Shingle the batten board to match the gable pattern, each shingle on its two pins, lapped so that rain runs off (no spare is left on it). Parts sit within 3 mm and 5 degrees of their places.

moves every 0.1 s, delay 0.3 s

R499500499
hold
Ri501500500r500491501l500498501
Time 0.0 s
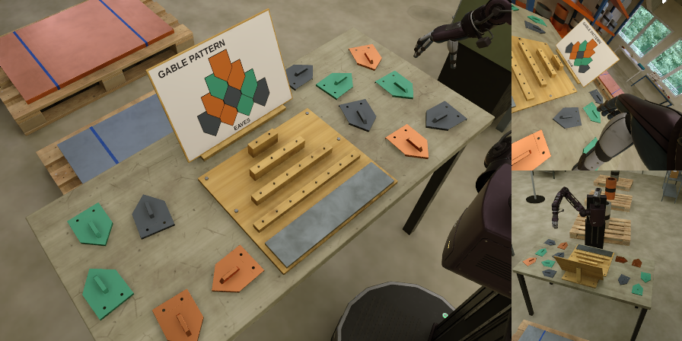C555 R618690475500600500413500550081t513490603i518589604m503590605r489590602l476588586e682631417

Rm501500500r500464495l502480506
Ri502500500m502500500r502446473l505455497
Rr502456456l506448473
Rl504466460
hold
Rl500500487
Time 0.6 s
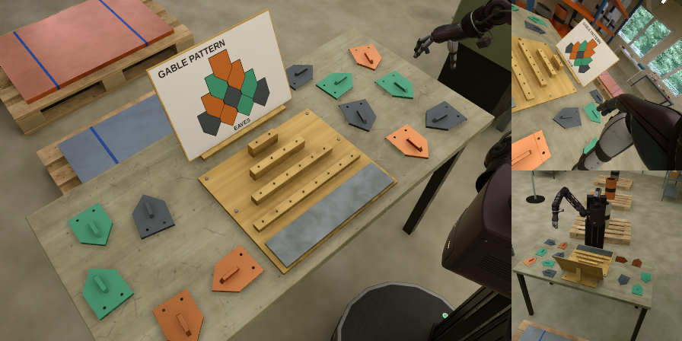C555 R618690475500600500413500550081t513490603i519589604m505590605r490543588l479555589e682631417

Rr500500498l501500498
Rr500500498l500500498 B505499498
B516495493
Rr500500498l500500499 B531490487
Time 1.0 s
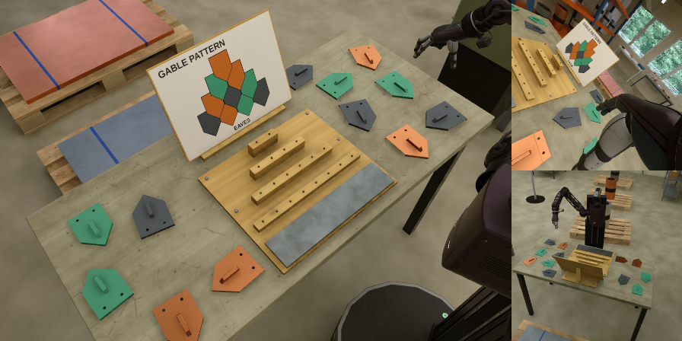C555 R618690475500600500413500550081t513489603i520589604m505590605r491533559l482532552e682631417

Rl500500499 B544487482
B551485479
Rr500500499 B552484478
B546485480
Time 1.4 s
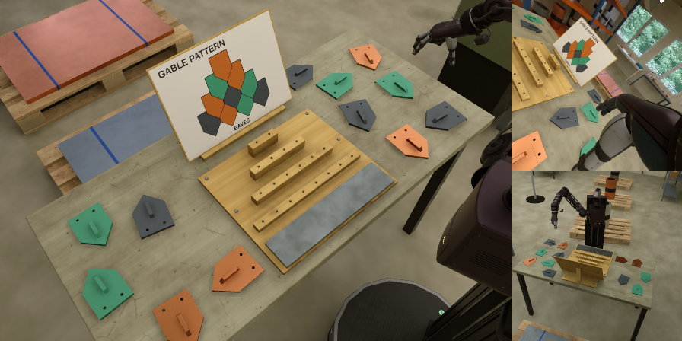C555 R616690481500600500415500552081t513489603i520589604m505590605r491533557l482532551e676631424

B537488484
Rr500501499 B523493490
B509498496
hold
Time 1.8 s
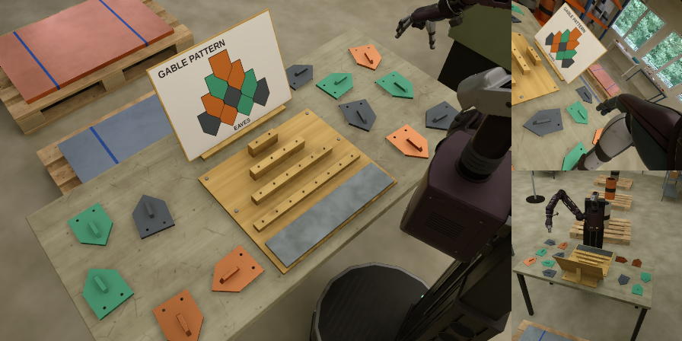C555 R608690501500600499418501558081t513489603i520589604m505590605r491533556l482532550e667631436

hold
hold
hold
hold
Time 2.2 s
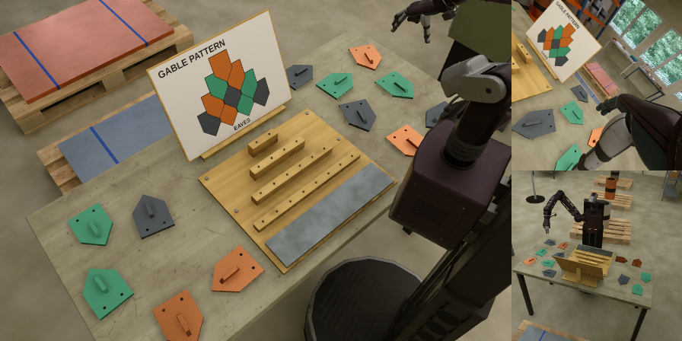C555 R608690502500600500419500558081t513489603i520589604m505590605r491534555l482532550e666631438

hold
hold
hold
R498500501501499501500
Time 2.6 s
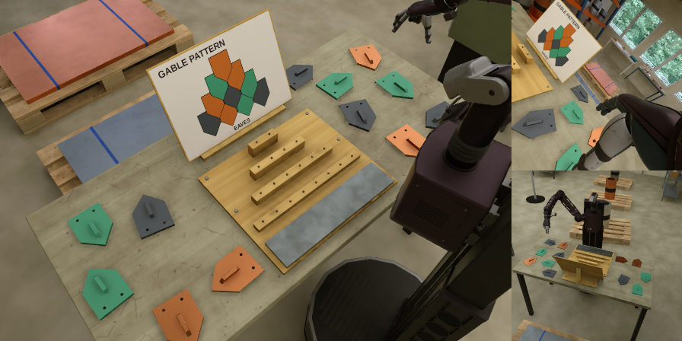C555 R608690502500600500419500558081t513489603i520589604m505590605r491534555l482532550e666631438

R495501503502498504500
R492503506504496507500e507511506
R490503509506494511500e509515508
R487504512509492514500e512521511
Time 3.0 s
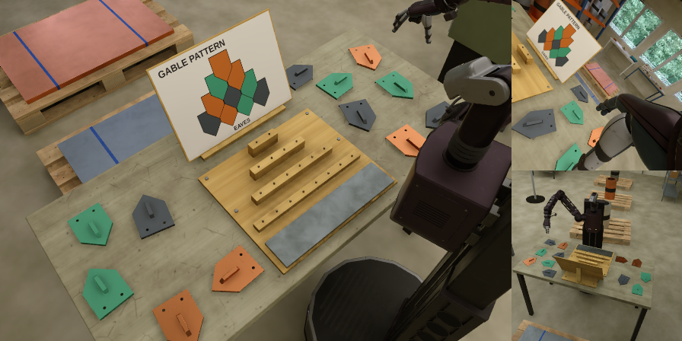C555 R607690503498600501418498557081t513489603i520589604m505590605r491534555l482532550e667633438

R484504516512492516500e514527514
R481505520515494517500e514532517
R480505523517496517500e513537520
R478507526519499517500e510541523
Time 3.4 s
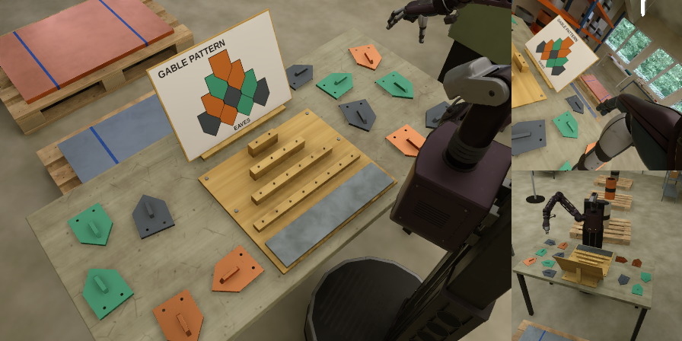C555 R603691507482598510415480549081t513489603i520589604m505590605r491534555l482532550e671640443

R477510529520502515500e505543525
R476514531520505511500e500545527
R474518530519507506500e494546529
R472522527517509501500e488544529
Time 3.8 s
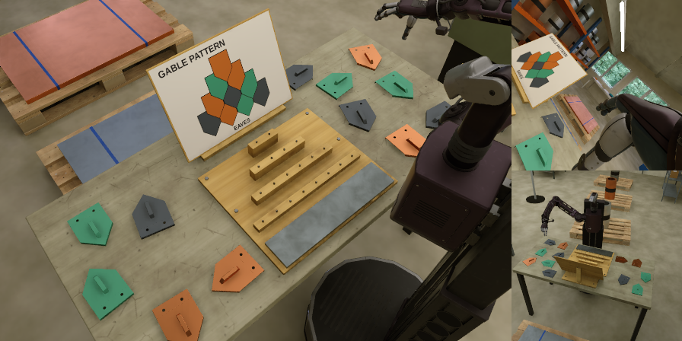C555 R593694520457584534423446535081t513489603i520589604m505590605r491534555l482532550e675656451

R469527523515510495500e481540530
R465531518512510488500e475538531
R463535511508508483500e468532531
R462537503502506478500e463525529
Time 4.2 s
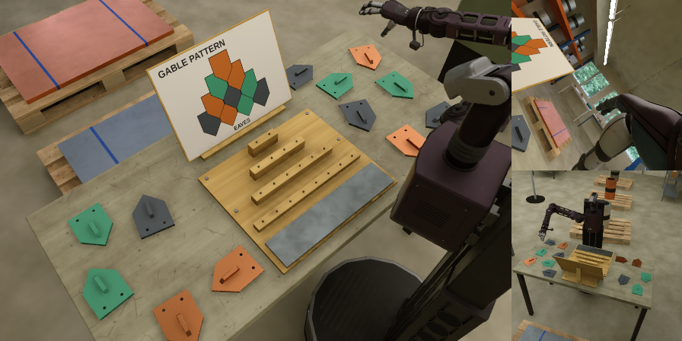C555 R584701531458572555429436529081t513489603i520589604m505590605r491534555l482532550e670673463

R465538494494505476500e461520526
R474533487485506480500
R486526483478508487500
R497518482474510494500
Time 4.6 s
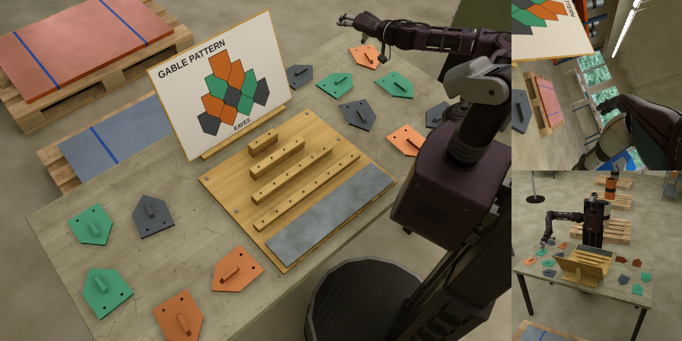C555 R568718535486577562416457534081t513489603i520589604m505590605r491534555l482532550e656685475

R503512483473513499500
R506507484474514502500
R505504485477513503500
R504502487481511504500
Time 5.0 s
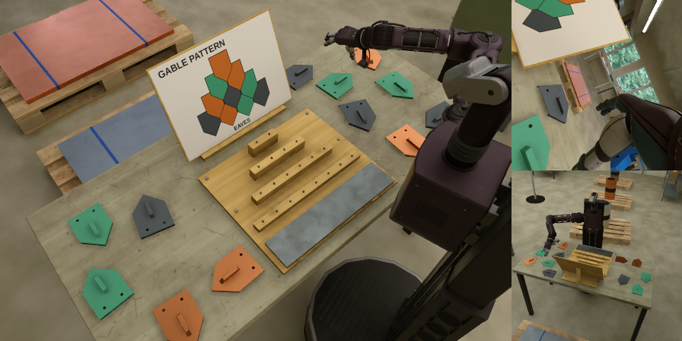C555 R566727528502593538417480553081t513489603i520589604m505590605r491534555l482532550e648687479

R503501490485509503500
R503500493490507502500
R501499495495504501500
hold
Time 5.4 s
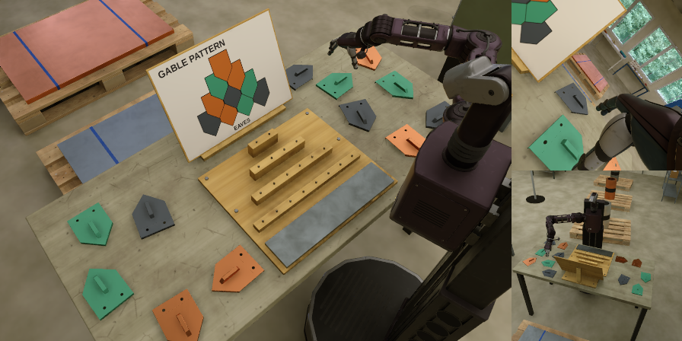C555 R568729521501600505430497571081t513489603i520589604m505590605r491534555l482532550e648687479

hold
hold
hold
hold
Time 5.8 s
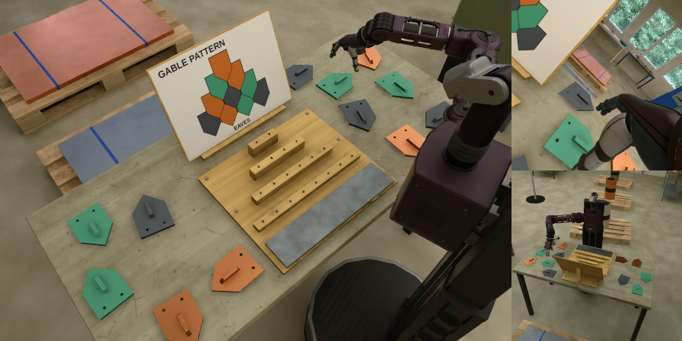C555 R568729520500600500432500574081t513489603i520589604m505590605r491534555l482532550e648687479

R499499499
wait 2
R500506503t500502501i500498501m500498500
R501514508t500512501i500485501m500488500
R502524514t500511501i500486501
R502529518500500500500t500513500i500489500m500488500
R502529518t500511500i500491499m500488500
R501525515500500500500t500513500i500489500m500488500
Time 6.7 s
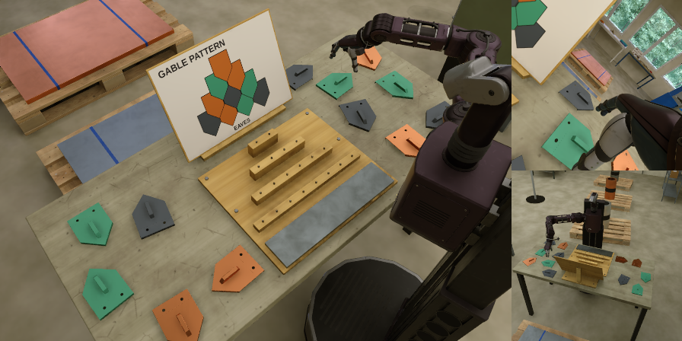C555 R568734524500600500432500574067t513499605i520577606m505580605r491534555l482532550e647688480

R501517510t500514500i500489500m500488500
R500510505t500512500i500489500m500488500
R500504501t500504500i500498500m500498500
Rt500501500i500496500m500496500
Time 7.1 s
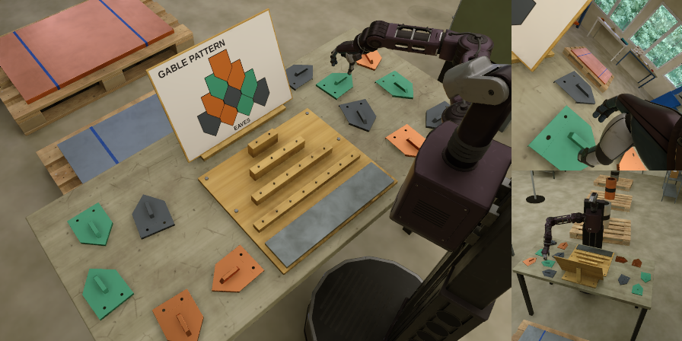C555 R569744530500600499432500574044t513511605i520567605m505568605r491534555l482532550e643691481

Rt500501500
Rt500508498i500494499m500494498r500500499l501501499
Rt500502500i500498500m500498500r500499500l501500500
Rt500508498i500496499m500496499r500500499l500500499
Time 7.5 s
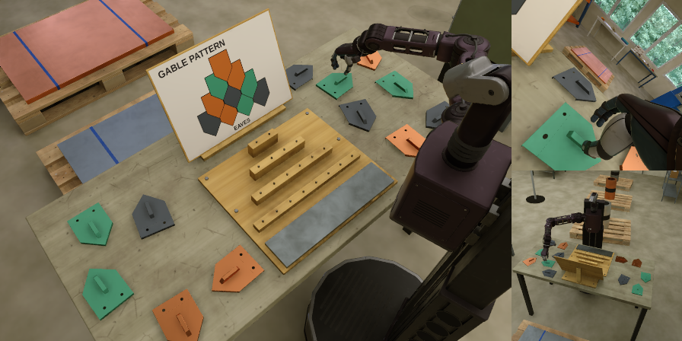C555 R569746531500600500432500574030t513518605i520560605m505561605r491534555l482532550e643691481

Rt500498501i500502501m500501501r500500501l500500501
Ri500502500
hold
R500505499
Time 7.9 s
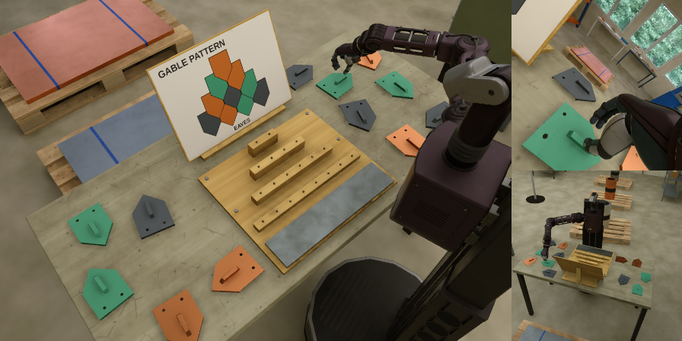C555 R569746531500600500432500574019t513524603i520556605m505556605r492534555l482533549e643691481

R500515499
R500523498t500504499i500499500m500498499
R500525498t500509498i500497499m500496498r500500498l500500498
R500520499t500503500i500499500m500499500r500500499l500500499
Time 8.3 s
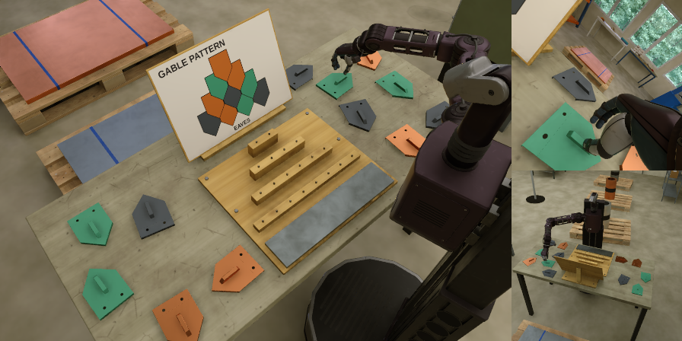C555 R569747531500600500432500574025t513521605i520558605m505558605r491534556l482533550e643692481

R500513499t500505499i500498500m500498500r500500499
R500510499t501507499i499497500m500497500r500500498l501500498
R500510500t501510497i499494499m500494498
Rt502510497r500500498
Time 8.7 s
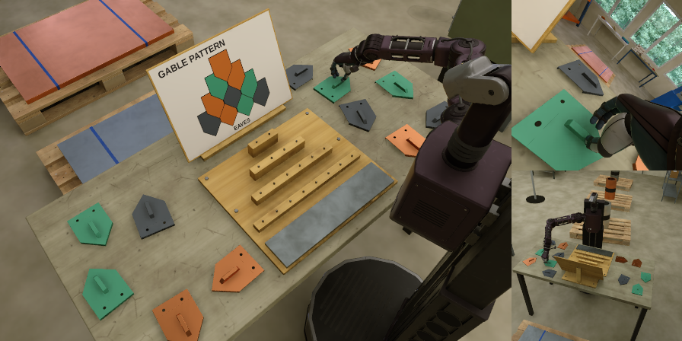C555 R569755530500600500432500574017t513526603i520557605m505556604r492534555l482533549e642694481

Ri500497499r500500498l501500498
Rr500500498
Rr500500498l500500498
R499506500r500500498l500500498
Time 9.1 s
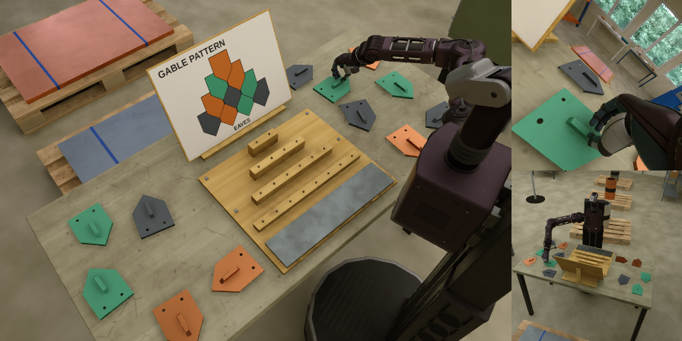C555 R570756530500600500433500574005t514534601i519551604m505551603r492534553l482533547e642695481

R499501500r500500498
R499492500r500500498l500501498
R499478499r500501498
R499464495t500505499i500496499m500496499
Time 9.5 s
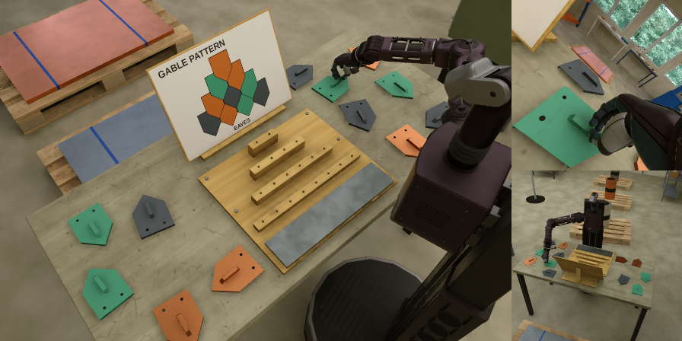C555 R570756530500600500432500574004t514535601i519552604m505551603r492534550l482533544e642695481

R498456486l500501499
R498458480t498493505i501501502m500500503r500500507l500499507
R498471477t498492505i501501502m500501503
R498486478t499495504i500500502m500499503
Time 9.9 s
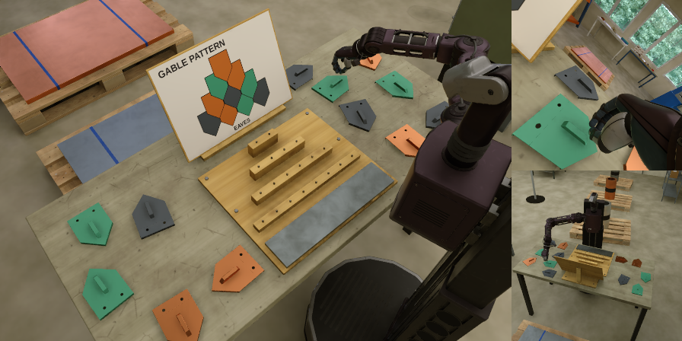C555 R569742527500600500432500574000t514539600i519549603m505548602r492534548l482534543e644691480

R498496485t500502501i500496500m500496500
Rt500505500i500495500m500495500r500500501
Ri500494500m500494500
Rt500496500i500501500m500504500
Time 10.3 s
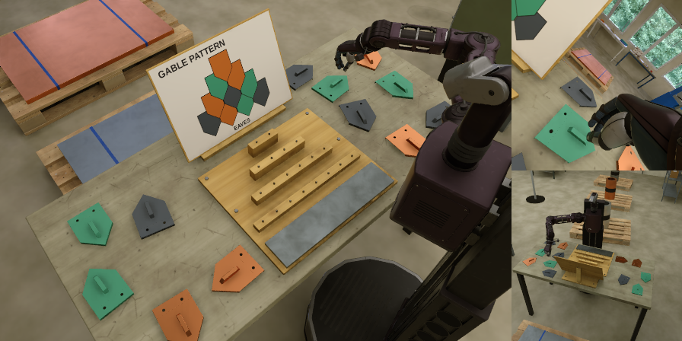C555 R568736521500600500432500574003t512533605i520549606m505547606r492534555l482533550e648688479

R497505501t500485500i500512500m500514500
R495511504500499500500
R493518507500498500500i500510500
R492520507
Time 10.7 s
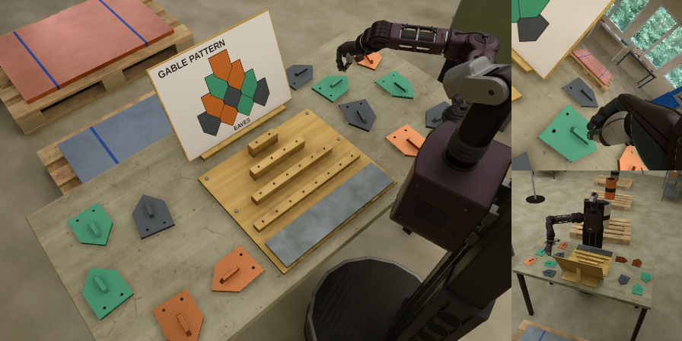C555 R568737521500600500432500574004t513532605i520548606m505549605r492534556l482533550e647689480

R493516506501499500500
R495509503501499500500
R498504501
hold
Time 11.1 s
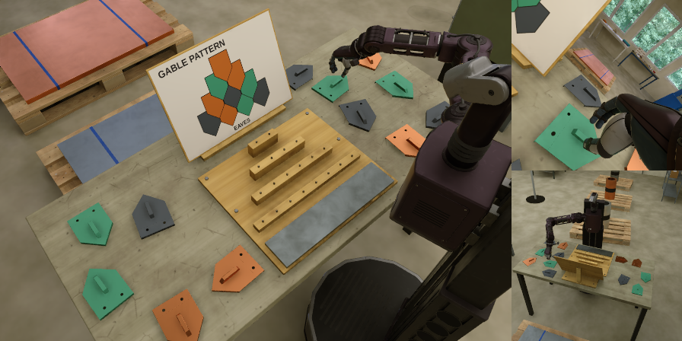C555 R565744524500600500431500572024t512521605i520558606m505558606r492534556l482533550e643692481

R500500499
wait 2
R500512504
R501523509t500501500i500499500m500498500
R501528508499500500500
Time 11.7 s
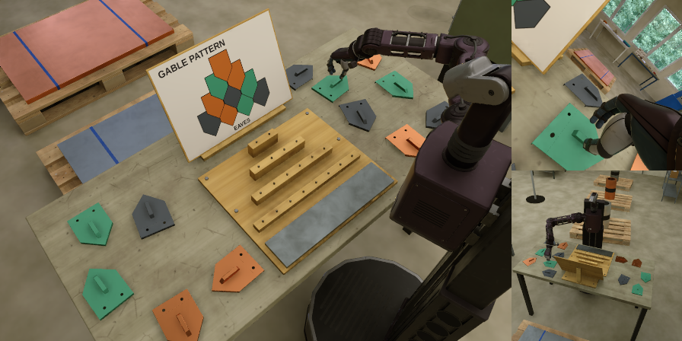C555 R565745524500600500430500572025t513521605i520558606m505558606r492534556l482533550e643692481

R500524503t500502500
R500517499t500507499i500497500m500497499r500500499l500500499
R500510498t500501500i500499500m500499500r500499500l501500500
R500504499t500501500i500498500m500499500
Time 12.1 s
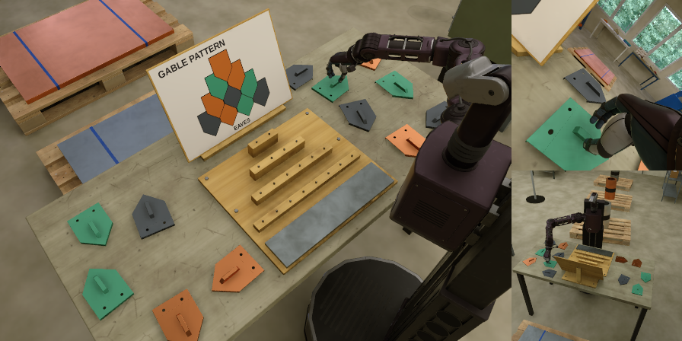C555 R565754527500600499430501572023t513522605i520557606m505557606r492534556l482533550e640696481

hold
Rt500498500
Rt500504500i500494500m500495500r500501500
hold
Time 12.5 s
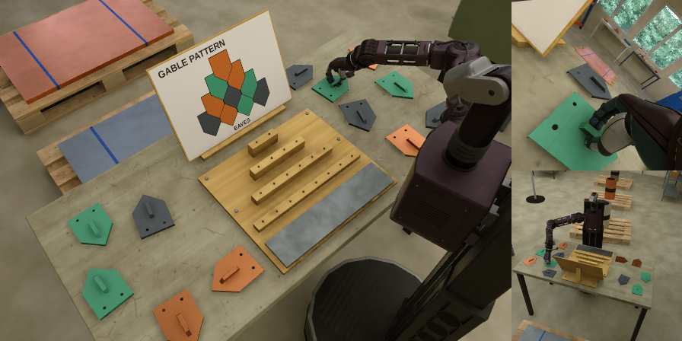C555 R565757527500600500430500572017t513525604i520555606m505555605r492533556l483533550e640696481

Ri500494500m500495500
Rt500499500i500493500m500495500
Rt500499500i500493500m500495500
Rt500502499i500497499m500499499
R500503498t501511497i499497498m500498498r500500499l500500499
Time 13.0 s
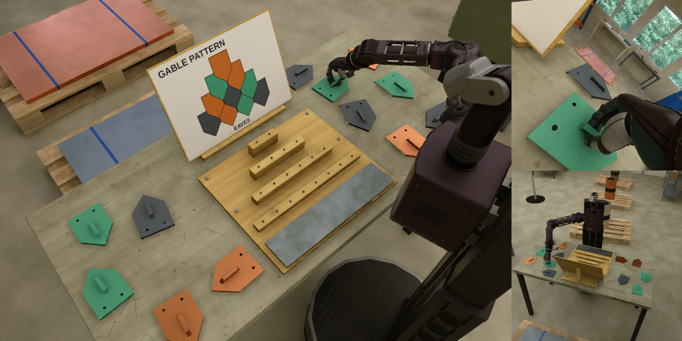C555 R565757527500600500430500572010t513527605i520550606m505550606r492534556l483533550e640696481

Rt501518494i498496497m499496497r500500497l500500498
R500501498t502520493i498493497m499494497
R500496499t502518494i498492497l500500498
R500487499t502517494r500500498l500500498
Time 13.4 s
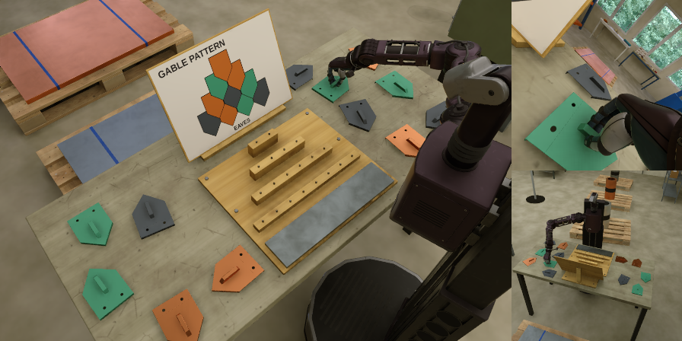C555 R565757527499600500431500572009t513527604i520548606m505548605r492534555l483533550e640696481

R499473498m500493497r500500498
R499462494r500500498l500500498
R499457487
R498458481r500500498l500501498
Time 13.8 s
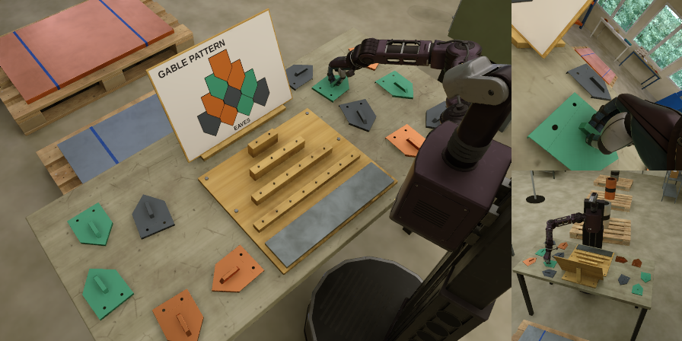C555 R565754527500600499431500572007t512529604i520548606m505548605r492534552l482533547e641695481

R498471477
R498485477
R498495485r499501498l500501498
hold
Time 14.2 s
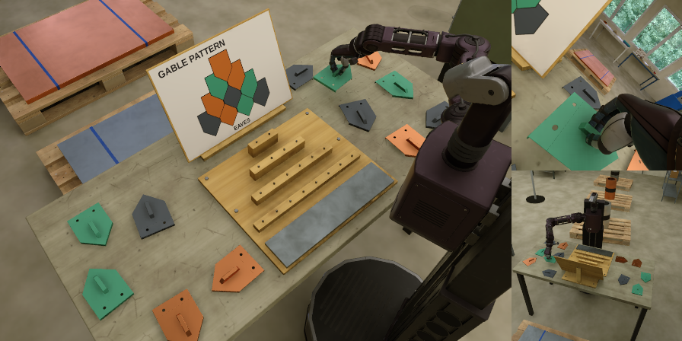C555 R565738522500600500431500572007t512529604i520548606m505549605r492534550l482534545e644690480

hold
hold
Rr500501499 B500501500
R500499498 B500506499
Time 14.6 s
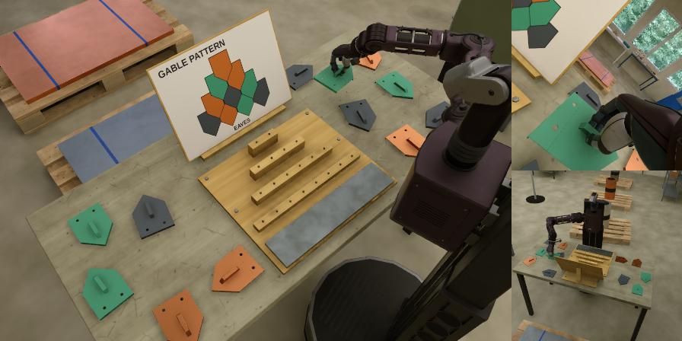C555 R564736517500600499430500572007t512529604i520548606m505549605r491535548l482535543e645690480

B499512497
B498519496
B498525495
B498532493
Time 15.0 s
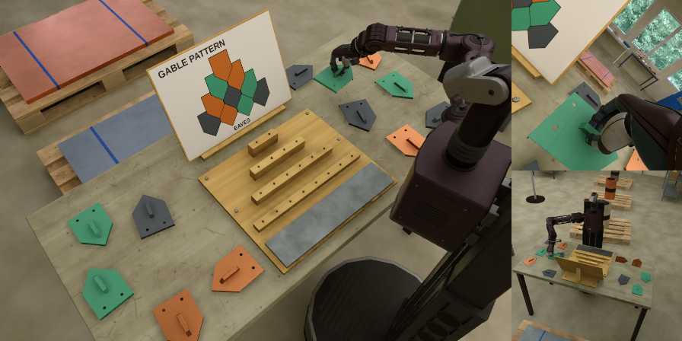C555 R564737515500600499431501572007t512529604i520548606m505549605r491535547l482535543e644690478

B498537492
B497543491
B497548490
B497553489
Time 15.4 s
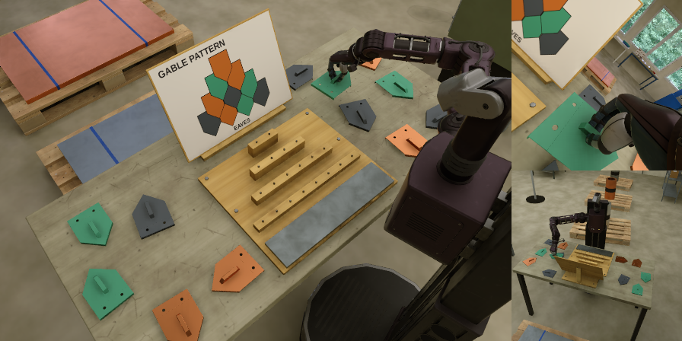C555 R559736505500600499432500573007t512529604i520548606m505549605r491536547l482535543e640690466

B497557488
B496560487
B496564487
B496567486
